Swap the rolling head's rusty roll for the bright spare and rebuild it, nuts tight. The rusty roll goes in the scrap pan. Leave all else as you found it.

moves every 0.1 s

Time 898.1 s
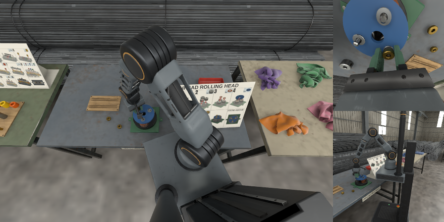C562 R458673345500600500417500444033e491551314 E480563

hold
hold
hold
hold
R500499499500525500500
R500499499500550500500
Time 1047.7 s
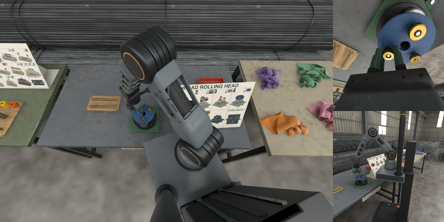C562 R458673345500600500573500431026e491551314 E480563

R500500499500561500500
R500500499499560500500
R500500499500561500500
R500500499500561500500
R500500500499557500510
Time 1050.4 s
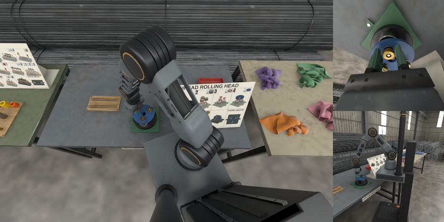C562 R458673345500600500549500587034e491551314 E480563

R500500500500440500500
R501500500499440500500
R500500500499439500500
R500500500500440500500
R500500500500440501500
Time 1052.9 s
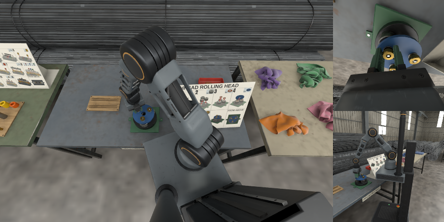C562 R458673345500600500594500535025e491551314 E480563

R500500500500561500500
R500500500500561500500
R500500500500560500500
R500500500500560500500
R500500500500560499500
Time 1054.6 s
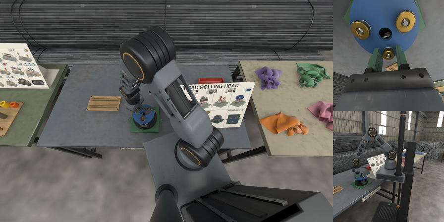C562 R458673345500600500451500413034e491551314 E480563

R501499500500475500500
R501499500500450500500
R500500500500440500500
R500500500500439500500
R500500500500439500500
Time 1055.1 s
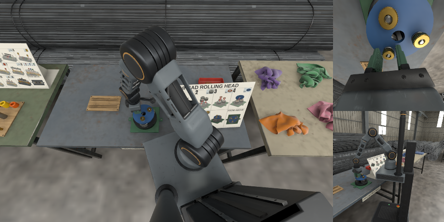C562 R458673345500600500528500404034e491551314 E480563

R500500500500440500500
R500500500499440500500
R500500500499440500500
R500500500500439500500
R500500500500439500500
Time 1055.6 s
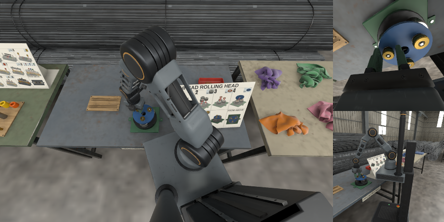C562 R458673345500600500599500483034e491551314 E480563

R500500500500439500500
R500500500500440500500
R500500500500440500500
R500500500500440500500
R500500500500440500500
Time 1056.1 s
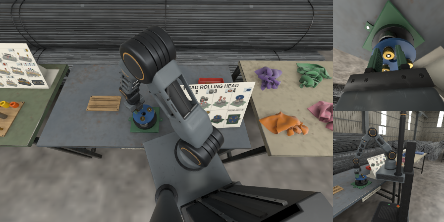C562 R458673345500600500558500581034e491551314 E480563

R500500500499439500500
R500500500499439500500
R500500500500439501500
R501500500500439501500
R501500500500439500500
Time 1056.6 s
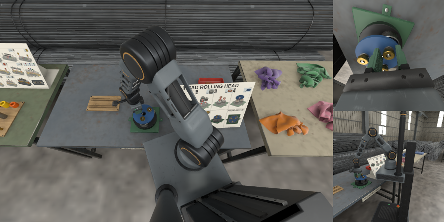C562 R458673345500600500452500588034e491551314 E480563

R500500500500439500500
R499500500500440500500
R500499500500439500500
R500500500500439500500
R500500500500439500500
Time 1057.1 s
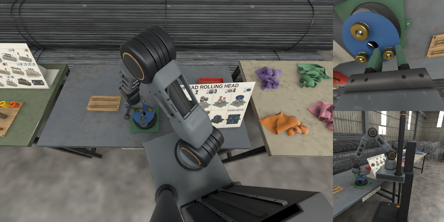C562 R458673345500600500400500494034e491551314 E480563

R500500500500444500466
R500500500500465501500
R500500500500487501500
R501500501500498500500
R500500500
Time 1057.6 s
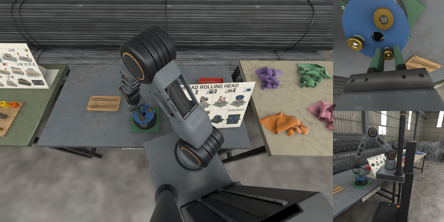C562 R458673345500600500417500444026e491551314 E480563

hold
hold
hold
R500500500500525500500
R500500500500550500500
R500500500500560500500
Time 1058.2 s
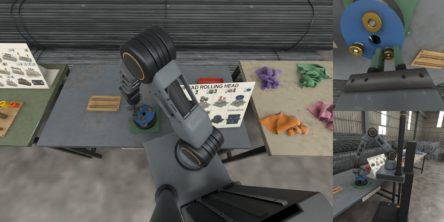C562 R458673345500600500403500476026e491551314 E480563

R500500500500561500500
R500500500500560500500
R501500500500561499500
R501500500500561499500
R501500500500561500500
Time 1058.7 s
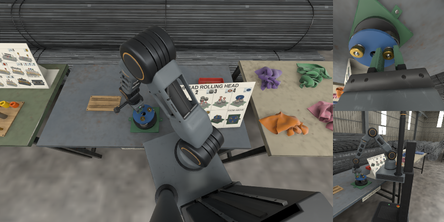C562 R458673345500600500436500577026e491551314 E480563

R501500500500560500500
R501500500500561500500
R501500500500560500500
R501500500500560500500
R501500500500561500500
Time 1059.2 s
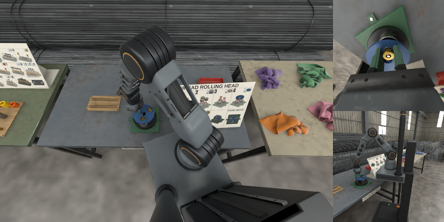C562 R458673345500600500541500591026e491551314 E480563

R501500499500560500500
R501500499500560500500
R501500499500562500500
R501500499500561500500
R501500499499561500500
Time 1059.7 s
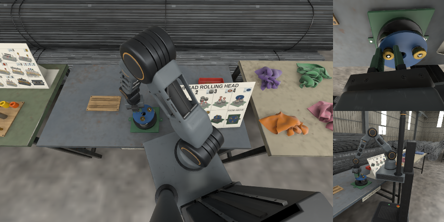C562 R458674345500600500600500503026e491551314 E480563

R501500499499561500500
R500500499500561500500
R500500499500561499500
R500499499500560499500
R500500499500561500500
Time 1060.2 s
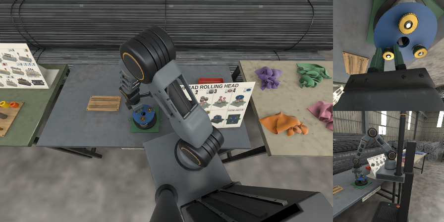C562 R458674345500600500547500412026e491551314 E480563

R500500500500562500500
R501500500500562500500
R500500500500558500514
R500500500500537500500
hold
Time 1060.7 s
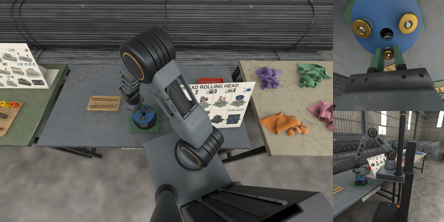C562 R458674345500600500453500412026e491551314 E480563

hold
hold
hold
hold
hold
R500489500500500500540
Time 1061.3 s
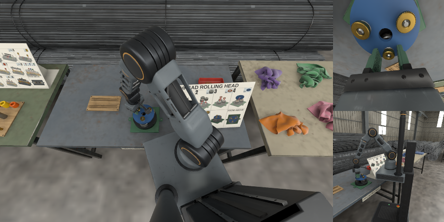C562 R458674345500600500451500413040e491551315 E480563

R501478499500497500500
R506471494500483500500
R511469489500467500500
R515468486500456500500
R517469485500452500500
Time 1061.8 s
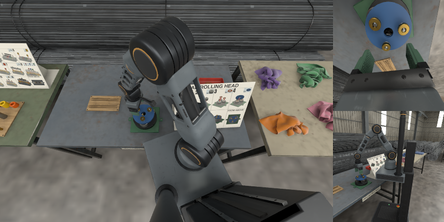C562 R462659341500600500491500400080e500542306 E480563

R518471484499450500500
R518472484499449500500
R516475485500453500500
R514478487500459500500
R511484491500469499500
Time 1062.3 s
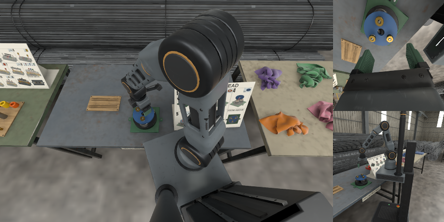C562 R471645333499600500570501429080e515534293 E480563

R507489494500478499500
R503495497499488500500
hold
hold
R500500500
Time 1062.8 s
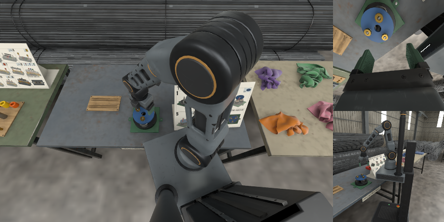C562 R473642332500600500584500445080e518533290 E480563

hold
hold
hold
hold
hold
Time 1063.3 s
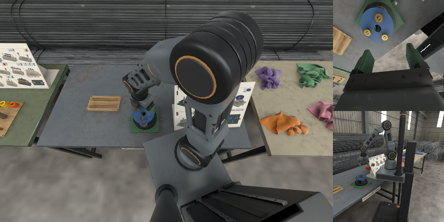C562 R473642332500600500583500445080e518533290 E480563

hold
hold
hold
hold
hold
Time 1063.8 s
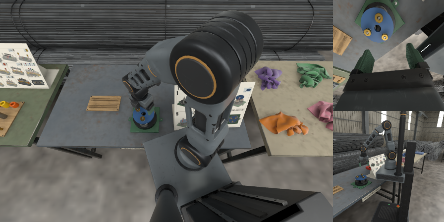C562 R473642332500600500583500445080e518533290 E480563

done
